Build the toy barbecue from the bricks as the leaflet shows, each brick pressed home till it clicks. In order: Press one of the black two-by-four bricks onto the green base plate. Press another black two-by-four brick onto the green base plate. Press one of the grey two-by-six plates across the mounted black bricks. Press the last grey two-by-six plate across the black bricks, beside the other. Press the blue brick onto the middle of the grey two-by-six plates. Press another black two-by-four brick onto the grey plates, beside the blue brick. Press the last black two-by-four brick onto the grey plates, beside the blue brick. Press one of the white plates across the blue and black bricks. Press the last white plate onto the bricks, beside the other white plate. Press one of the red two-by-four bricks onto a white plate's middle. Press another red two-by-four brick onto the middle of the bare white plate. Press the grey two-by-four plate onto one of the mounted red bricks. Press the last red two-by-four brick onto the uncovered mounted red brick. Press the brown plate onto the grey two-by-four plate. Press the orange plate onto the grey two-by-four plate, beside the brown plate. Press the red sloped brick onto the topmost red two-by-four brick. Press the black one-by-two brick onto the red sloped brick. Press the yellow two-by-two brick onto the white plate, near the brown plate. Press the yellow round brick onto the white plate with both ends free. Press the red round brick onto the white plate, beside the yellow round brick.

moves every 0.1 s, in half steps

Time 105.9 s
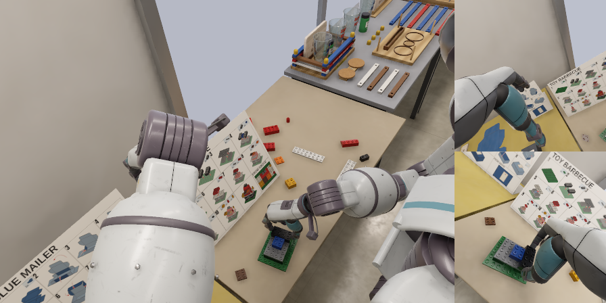C548 R511748384500600499412501547036t520520653i521597654m509555579e633736414 L450637352500600500577500436119t522514652i530370654m506370654e465618225

R500532500t504536491
R500532500
R500532502
hold
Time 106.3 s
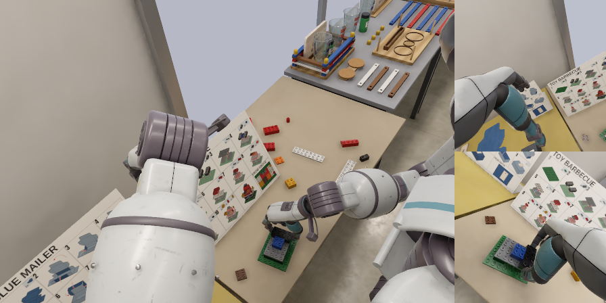C548 R511750384500600499412501547036t520520653i521597654m509555579e634736414 L450638352500600500577500436119t522514652i530370654m506370654e465618225

hold
hold
R500516502
R500510502t503528495i504473495
R500504502t501509499i501491499
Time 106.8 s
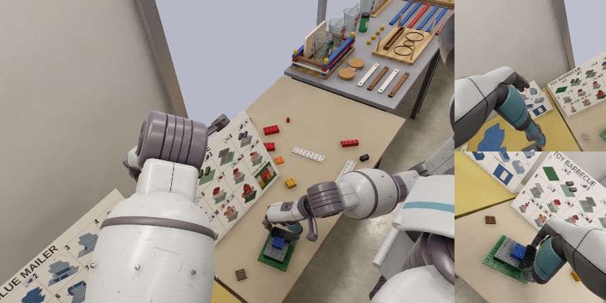C548 R511749384500600499412501547036t520519653i521597654m509555579e634736414 L450638352500600500577500436119t522514652i530370654m506370654e465618225

R502498500t500499500i500501500e498496508
R502498500e498496508
R500498502e500498504
R500498502t500500499i501500500
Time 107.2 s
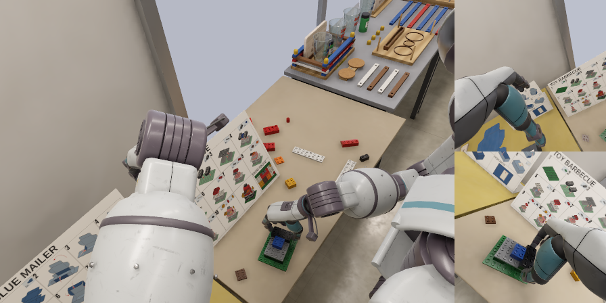C548 R511749384501600499412501547039t520517653i521599654m509555579e634736415 L449637352500600500577500436119t522514652i530370654m506370654e465618225

Rt500498500i500502500
R500496500t500493500i500507500m500499504
R500492500t501492500i500508500m500499508
R500478500t501495500i500504500m500498509
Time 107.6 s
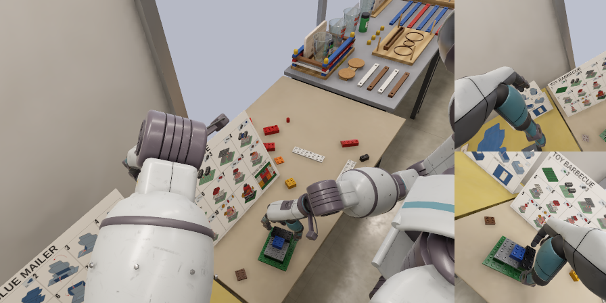C548 R511748384501600499412501547049t521511653i521606654m509554584e634736415 L449637352500600500577500436119t522514652i530370654m506370654e465618225

R500462500t501499500m500500508
R500440500i500498500m500500506
R500422500t500500501i500500501e454498505
R498408504500498500500i500501500m500500503e441494513
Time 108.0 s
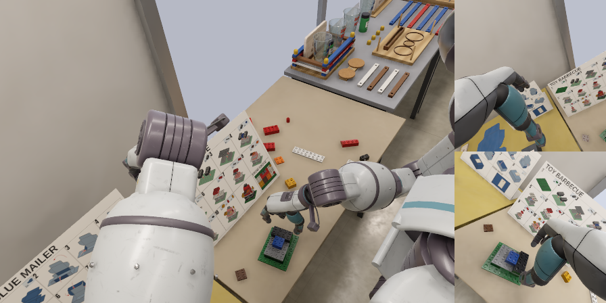C548 R512735384500600499412501547049t521510653i521606655m509554592e628736415 L449637352500600500577500436119t522514652i530370654m506370654e465618225

R493400516500496500500i500501500e431490518
R488396531500490500500e424484528
R481396549500486498500e423476542
R476396571500480498500e424464560
